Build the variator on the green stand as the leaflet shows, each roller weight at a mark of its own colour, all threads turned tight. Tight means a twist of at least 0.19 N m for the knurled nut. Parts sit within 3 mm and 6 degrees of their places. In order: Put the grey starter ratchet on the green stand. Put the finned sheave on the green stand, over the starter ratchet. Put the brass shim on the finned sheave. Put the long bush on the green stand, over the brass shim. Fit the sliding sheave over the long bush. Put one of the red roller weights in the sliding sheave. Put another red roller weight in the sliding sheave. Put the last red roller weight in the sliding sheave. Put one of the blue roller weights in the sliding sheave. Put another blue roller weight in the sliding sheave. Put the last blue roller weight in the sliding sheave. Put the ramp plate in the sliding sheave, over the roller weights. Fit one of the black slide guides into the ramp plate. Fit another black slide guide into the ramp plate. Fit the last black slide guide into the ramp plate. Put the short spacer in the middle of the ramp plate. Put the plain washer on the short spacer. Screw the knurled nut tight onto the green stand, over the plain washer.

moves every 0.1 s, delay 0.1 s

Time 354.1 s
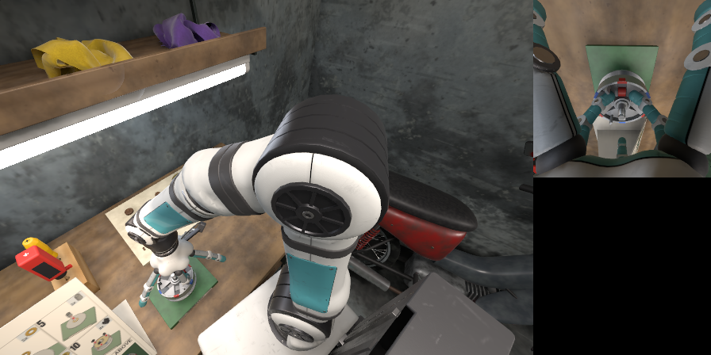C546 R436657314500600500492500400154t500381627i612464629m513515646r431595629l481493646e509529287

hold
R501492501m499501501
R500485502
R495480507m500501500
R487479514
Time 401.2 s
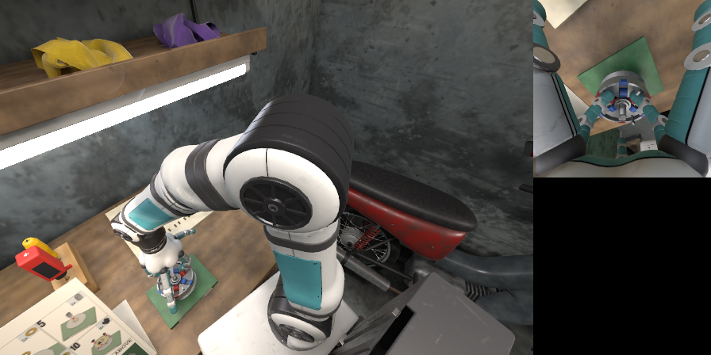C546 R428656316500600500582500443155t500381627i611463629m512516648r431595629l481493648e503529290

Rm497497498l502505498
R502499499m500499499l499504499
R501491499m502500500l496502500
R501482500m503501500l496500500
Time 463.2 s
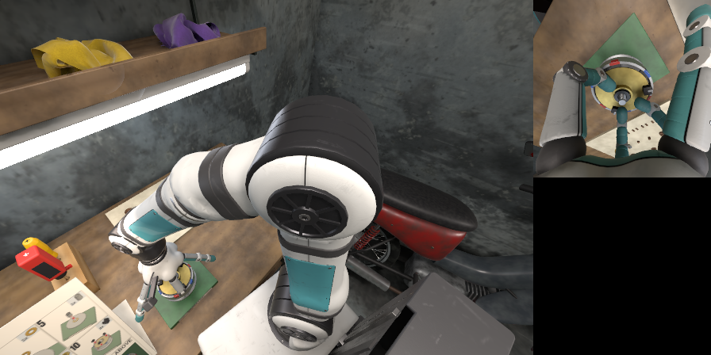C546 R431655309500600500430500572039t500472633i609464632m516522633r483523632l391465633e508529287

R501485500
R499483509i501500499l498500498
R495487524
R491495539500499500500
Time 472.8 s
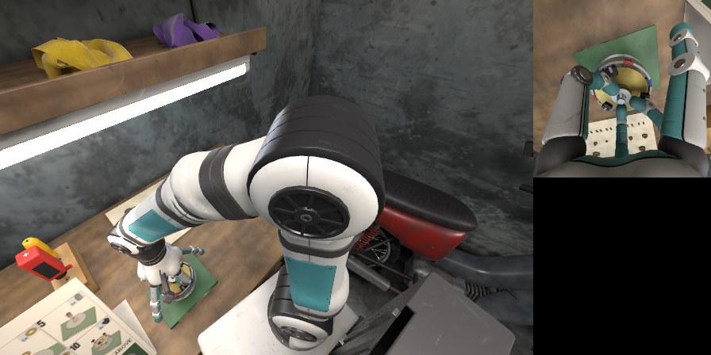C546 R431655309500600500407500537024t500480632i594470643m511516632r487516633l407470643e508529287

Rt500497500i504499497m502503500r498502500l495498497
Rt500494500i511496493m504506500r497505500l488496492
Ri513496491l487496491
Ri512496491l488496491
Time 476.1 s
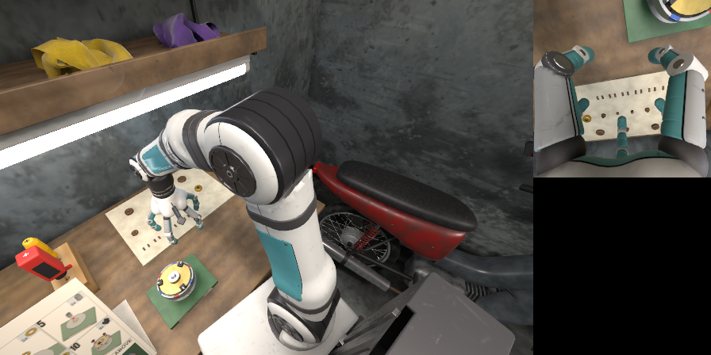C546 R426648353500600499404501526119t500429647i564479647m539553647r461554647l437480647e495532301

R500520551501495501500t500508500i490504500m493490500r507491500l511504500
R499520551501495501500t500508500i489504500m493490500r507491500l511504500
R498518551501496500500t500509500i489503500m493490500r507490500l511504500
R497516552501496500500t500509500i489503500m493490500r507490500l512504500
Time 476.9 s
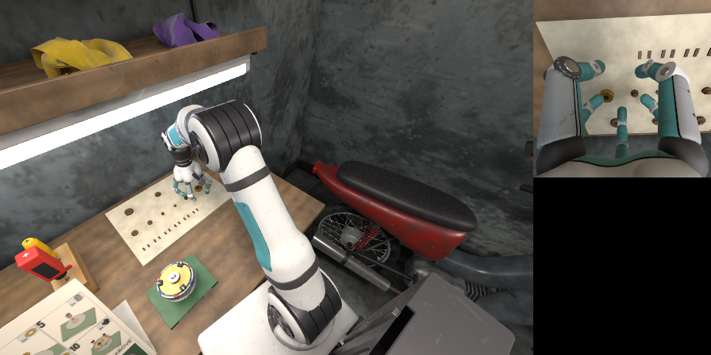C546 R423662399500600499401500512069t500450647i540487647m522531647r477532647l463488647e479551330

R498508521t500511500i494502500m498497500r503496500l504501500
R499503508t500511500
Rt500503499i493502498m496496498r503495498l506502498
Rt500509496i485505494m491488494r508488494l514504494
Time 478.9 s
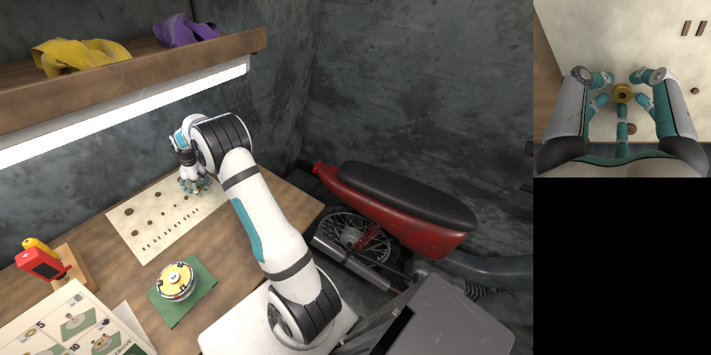C546 R421673410500600500400500509047t500468647i530490647m518525647r481526646l470490647e475561339

hold
Rt500504500i497501500m498497500r502498500l503501500
Rt500507500i493502500m496494500r504495500l506502500
Rt500510500i490503500m494492500r506492500l509503500
Rt500505500i493503500m497496500r506491500l510503500
Rt500505500i495502500m497496500r503496500l505502500
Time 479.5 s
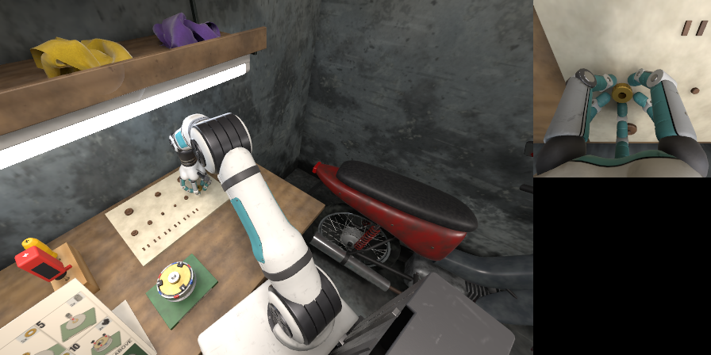C546 R421673410500600500400500509036t500475647i525492647m515521647r484522647l475492647e475561339

Rt500501500r501498500
Rt500505497i493502496m495494496r503495496l506502496
Rt500509495i487504493m492489493r507489493l512504493
Rr507490494
Rm494491495r507491495
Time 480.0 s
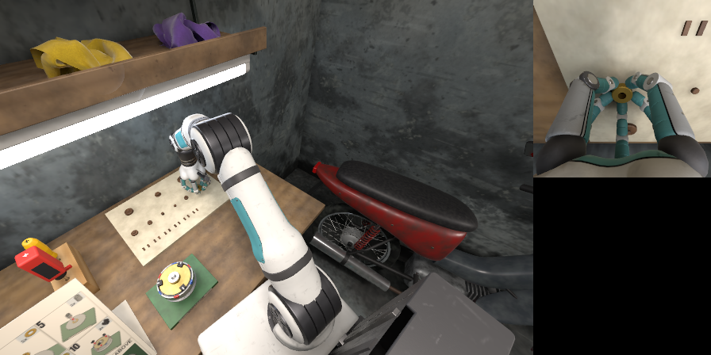C546 R421673410500600500400500509027t500478646i520493646m513518646r487518646l479493646e475561339

hold
hold
R501491500l510503495
R502483498500499500500
R503479489500493500500
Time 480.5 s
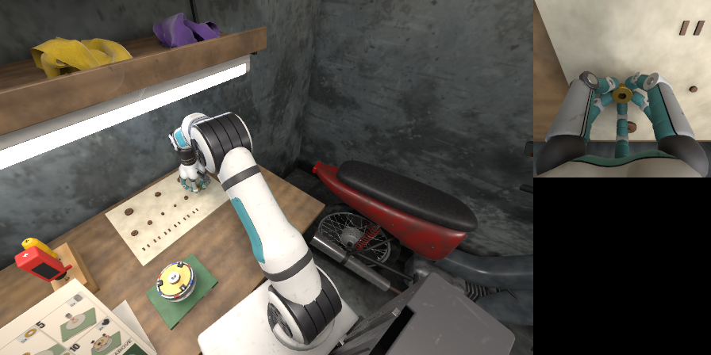C546 R421671410500600500400500508027t500478646i520493646m513517646r487518646l479493646e475560339

R504479477500485500500m493490494r507491494l511504494
R506484460500472500500t500509496i487504493m492489493r508489493l513504493
R507489447500461500500t500510495i485505492m491487492r509488492l514505492
R507489442500456500500t500511495i484505491l515505492
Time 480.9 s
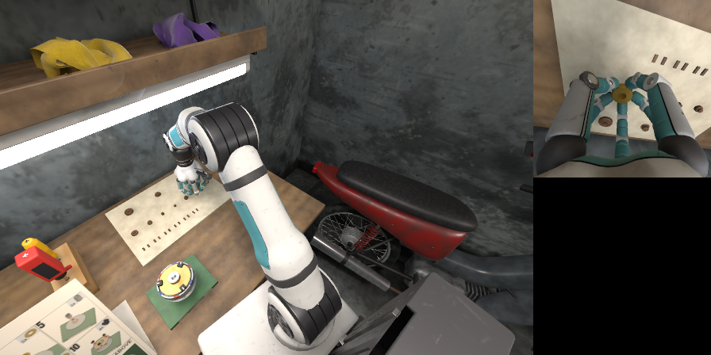C546 R423664397500600500403500476027t500478646i520493646m513517646r488518646l480493646e479551330

R507487443500455500500r509488492
R507484444499455500500
R506482444499455500500
R506481444499455500500
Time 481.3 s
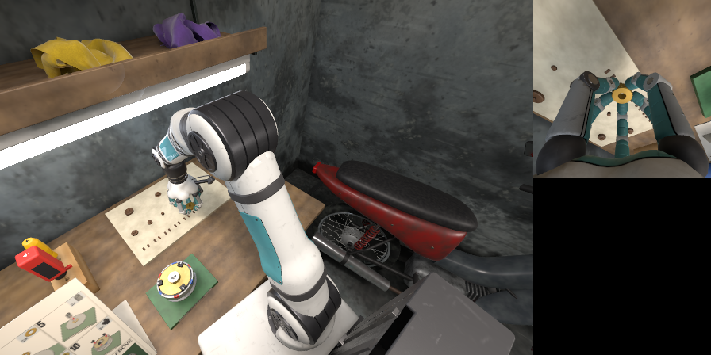C546 R426658372500600501441500419026t500479646i520493646m513517646r488518646l480493646e486539315

R506481444499455500500
R506482444499455499500
R506484443499455499500
R506485443499456500500
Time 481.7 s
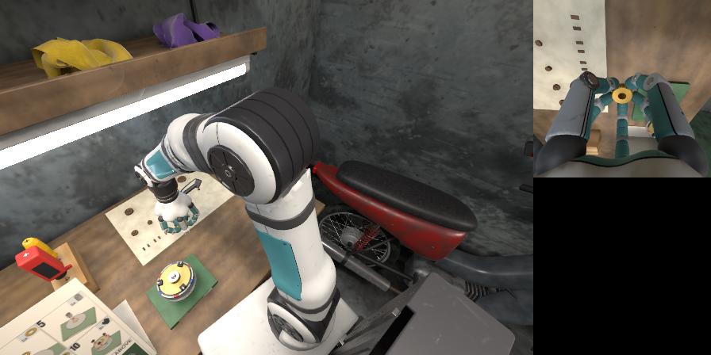C546 R428650347500600501507501400026t500479646i520493646m513517646r488518646l480493646e496532299

R506486443499456500500
R506487443499455500500
R506490444499457500500
R505497454499466500500
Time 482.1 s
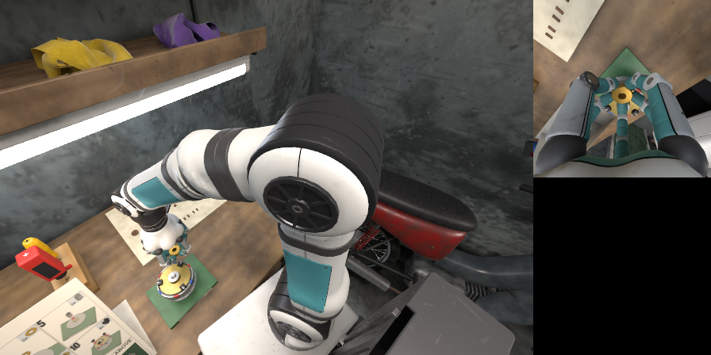C546 R430645321500600501568501427026t500479646i520493646m513517646r488518646l480493646e509529288

R504503467499477500500
R502503483499488500500
R500501495
R500499500
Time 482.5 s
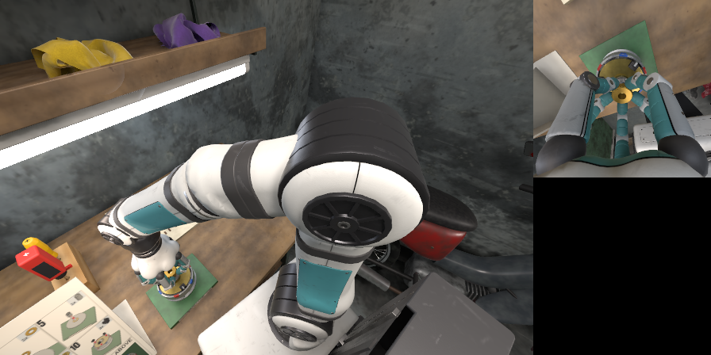C546 R431646309500600501587500451026t500479646i520493646m513517646r488518646l480493646e514528286

hold
hold
hold
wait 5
R501502500
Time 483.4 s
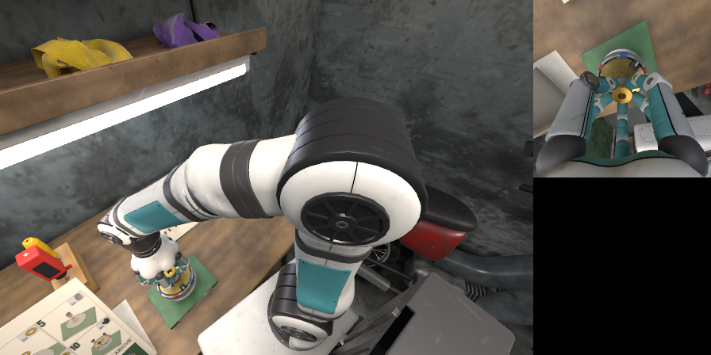C546 R431646309500600500587500450026t500479646i520493646m513517646r488518646l480493646e514528286

R501506500
R501507500
R501506500
Rm490487492r508487493
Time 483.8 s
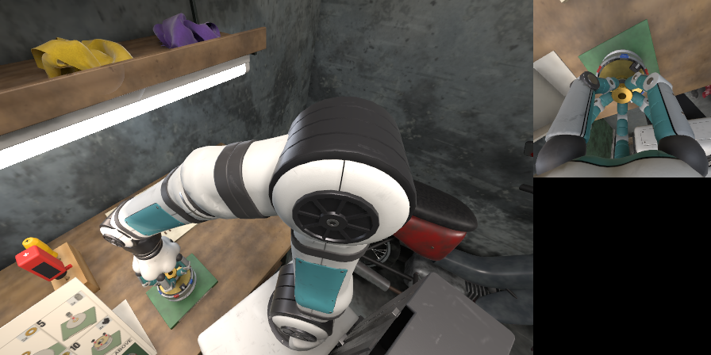C546 R431648309500600500587500450026t500479646i520493646m513517646r488518646l480493646e512528286

hold
hold
R501501500500521500500
R501501500500543500500
R501501500499550500500
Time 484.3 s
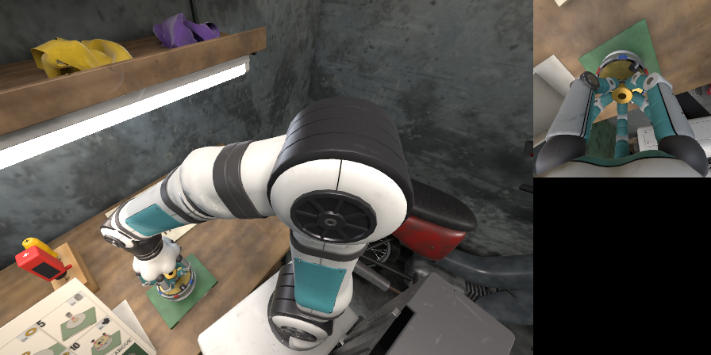C546 R431649309500600500580500440026t500479646i520493646m513517646r488518646l480494646e512529286

R501501500499551500500
R501501500500551500500
R501501500500551500500
R501501500500551500500
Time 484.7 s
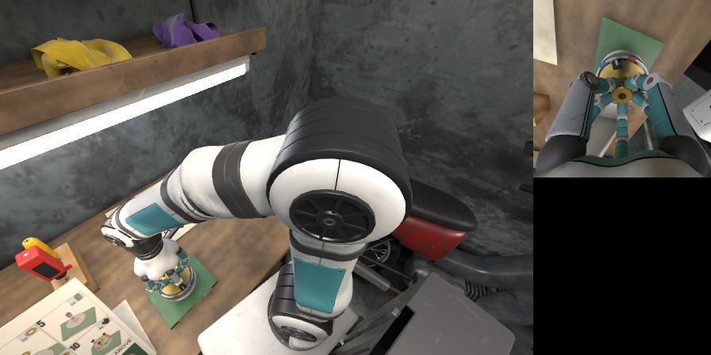C546 R431649309500600500515500401026t500479646i520493646m513517646r488517646l480494646e512529286

R501501500500551500500
R501501500500551500500m489488492l515503493
R501501500500551500500
R501501500500551500500
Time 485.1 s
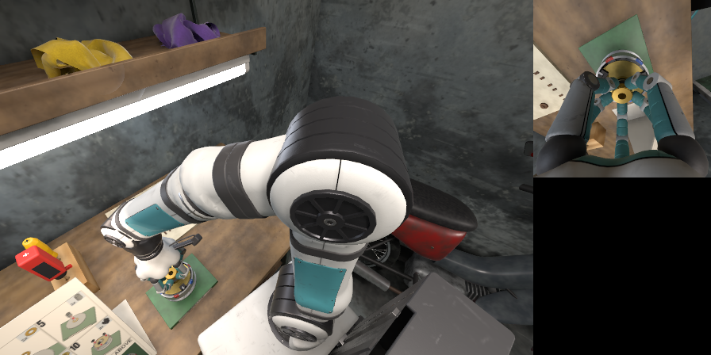C546 R431649309500600500442500419026t500479646i520493646m513517646r488517646l480493646e512529286

R501501500500551500500
R501501500499551500500
R501501500499551501500i485505492m491488492l515505492
R501501500500551500500
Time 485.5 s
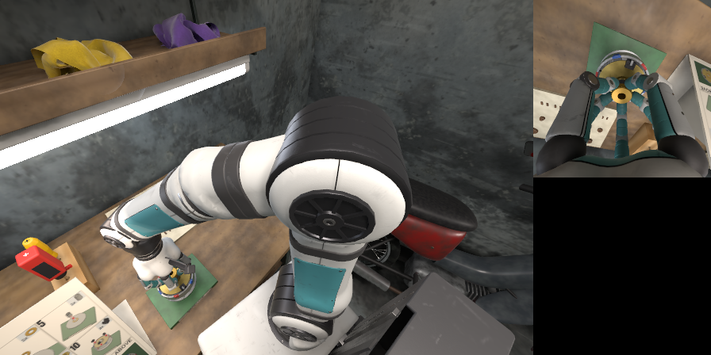C546 R431649309500600500402500483026t500479646i520493646m512517646r487517646l480493646e512529286

R501501500500551500500
R501501500500551500500
R501500500500551500500
R501501500500551500500
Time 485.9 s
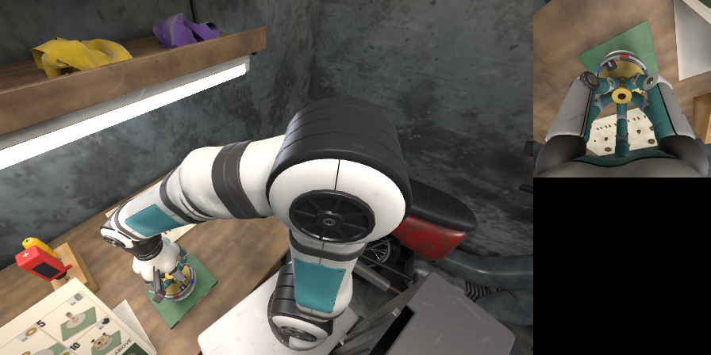C546 R431649309500600500418500557026t500479646i520493646m512517646r487517646l479493646e512529286

R501501500500551501500
R502500500500551501500
R502500500500551500500
R501501500500551500500
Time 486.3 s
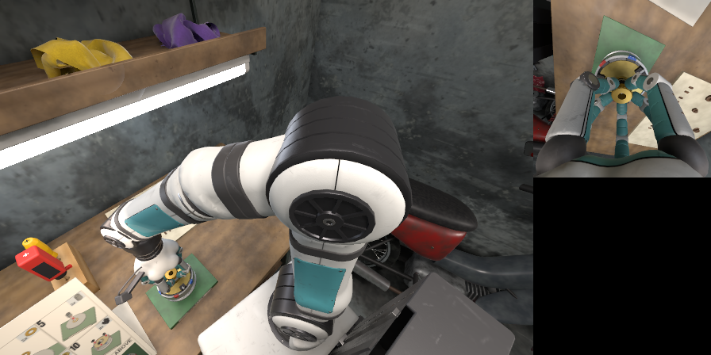C546 R431649309500600500481500598026t500479646i520493646m512517646r487517646l480493646e512529286

R501501500500550501500
R501500500500550501500
R501500500500551500500
R501501500500551500500
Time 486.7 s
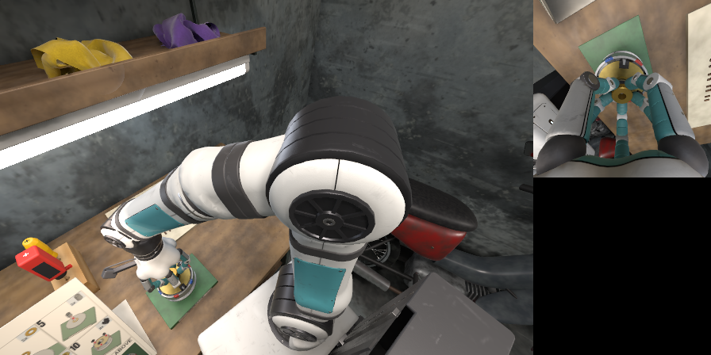C546 R431649309500600500555500583026t500479646i520493646m512517646r487518646l480493646e512529286

R501501500500550500500
R501500500500550500500m491487492r510487492
R501500500500545500500
R501500500500527501500
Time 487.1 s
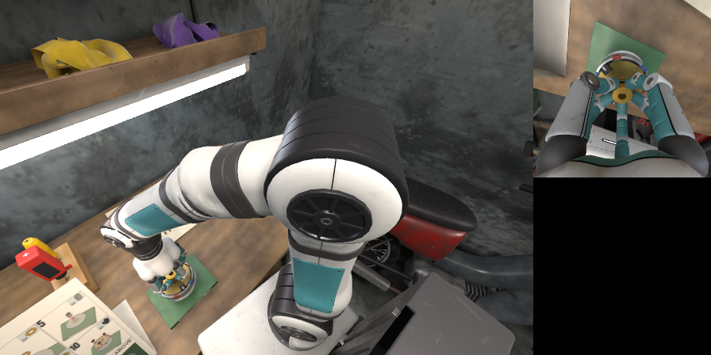C546 R431649309501600500598499521026t500479646i520493646m513517646r487518646l480493646e511529286

hold
R501500500500501500500
hold
R501501500t500508496i489503495m493491495r506491495l511503495
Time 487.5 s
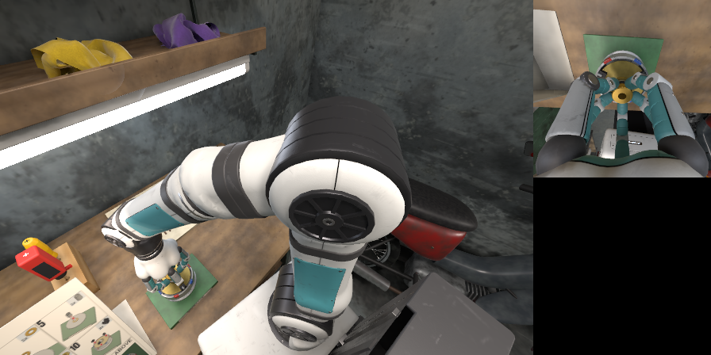C546 R431649309500600500600500497026t500479646i520493646m513517646r488518646l480493646e512529286

R501501500500499500500t500502499i497501499m498497499r502497499l503501499
Rt500499500i501500500m500501500r500501500l499500500
R501501500500498500500
R501501500500493500500t500499500m500500499r499501500l499500500
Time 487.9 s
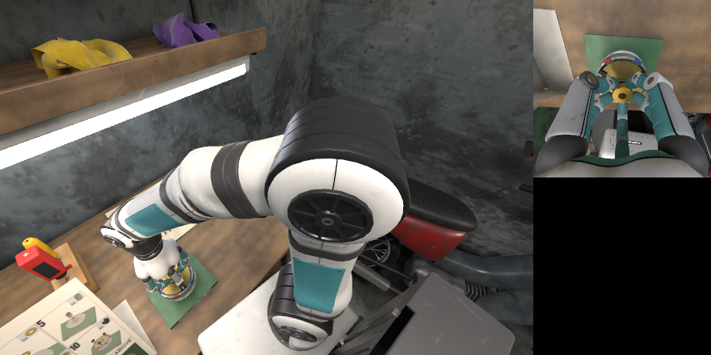C546 R431649309500600500600500497029t500478646i522493647m514518647r487519646l479493646e511529286

R501501500500475500500t500499500i500499500m500500499
R502500500500457500500t500496500i503498500m502502500r498502500l497499500
R502499500500450500500t500495500i504498500m503503500r498503500l496498500
R501499500499448500500t500497500i504498499m503503500
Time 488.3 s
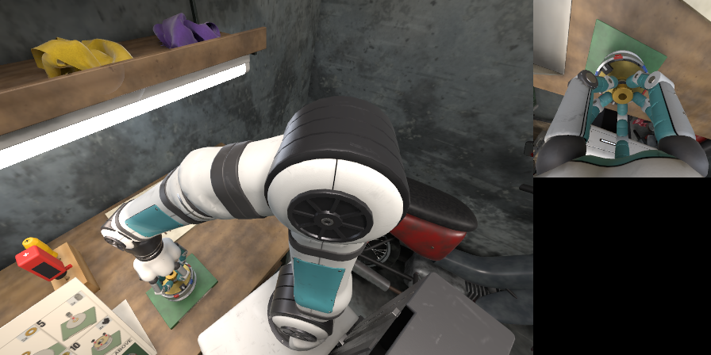C546 R431649309500600500591499542033t500475646i523492647m515520646r486520646l477493646e512529286

R501499501499448500500t500498500i502499500
R501499501500450500500i501500500r499501500l498500500
R501500500500450501500r499501500
R501500500500450500500t500499500i501500500l499500500
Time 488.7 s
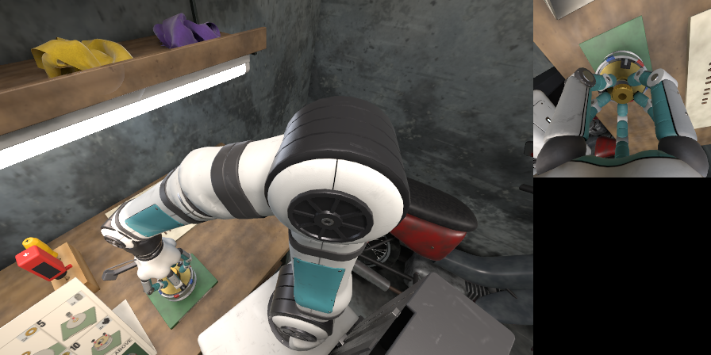C546 R431649309500600500534500594039t500472646i526491646m517523646r484522647l474491646e512529286

R501499501500450500500
R500499501500450500500
R501499500500450500500
R501499500500450500500
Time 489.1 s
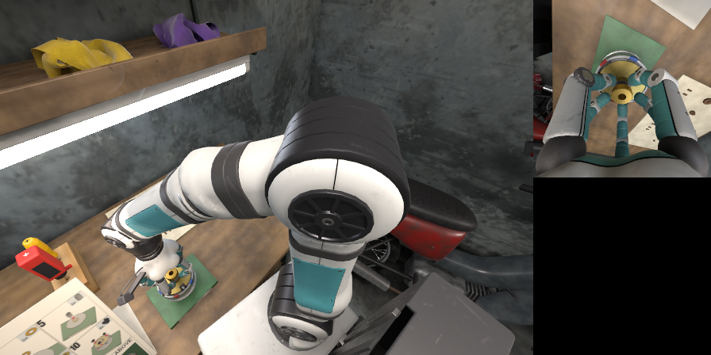C546 R431649309500600500459500591040t500472646i527491646m517523646r484523647l473491646e512529286

R501500500500450500500
R501500500500450500500
R501499500500450500500
R501499501500450500500
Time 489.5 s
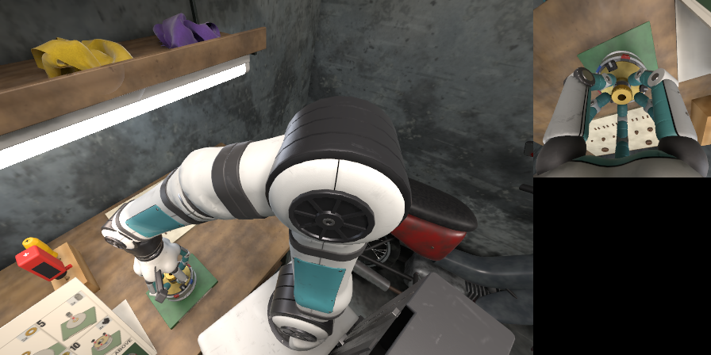C546 R431649309500600500407500537040t500471646i527491646m517523646r484523647l473491646e512529286

R501499501500450500500
R501500500500450500500
R501500500500450500500
R501499500500450500500
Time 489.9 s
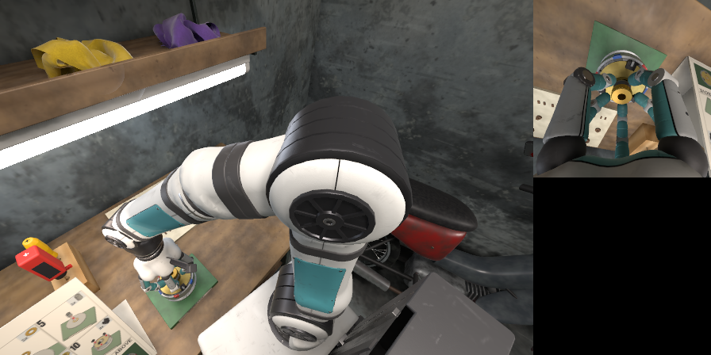C546 R431649309500600500408500461040t500471646i527491646m517523646r484523647l473491646e512529286

R501499500500450500500
R501499500500450500500
R501499501500450500500
R501499501500450500500
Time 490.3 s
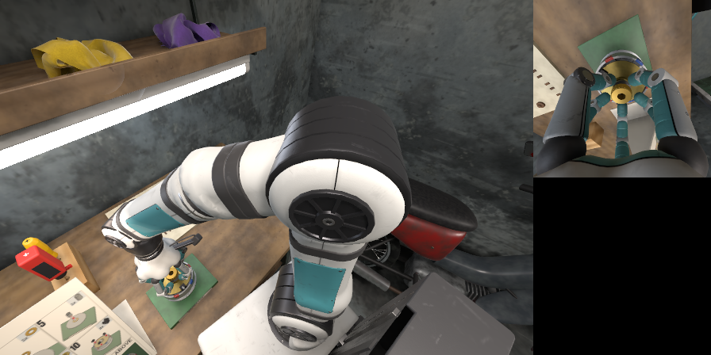C546 R431649309500600500461500408040t500471646i527491646m517523646r484523647l473491646e512529286

R501500500500450500500
R501500500500450500500
R501499500500450500500
R501499500500451500500
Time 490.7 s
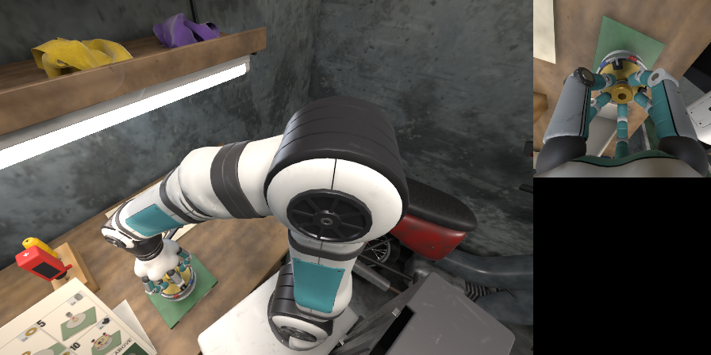C546 R431649309500600500536500407040t500471646i527491646m517523646r484523647l473491646e511529286

R501499500500451501500
R502500501500458501500
R502500501500477500500
hold
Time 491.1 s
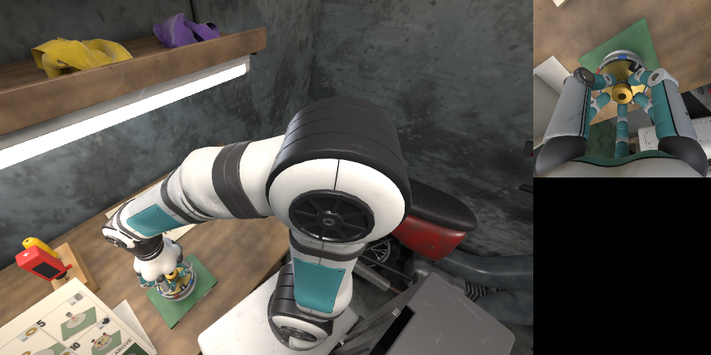C546 R431649309500600500586500449040t500471646i527491646m517523646r484523647l473491646e512529286

hold
R501499500500501500500r500499500
R501499500500502500500t500504500i497501500m498498500r502496500l504501500
Rt500507500i493503500m496495500
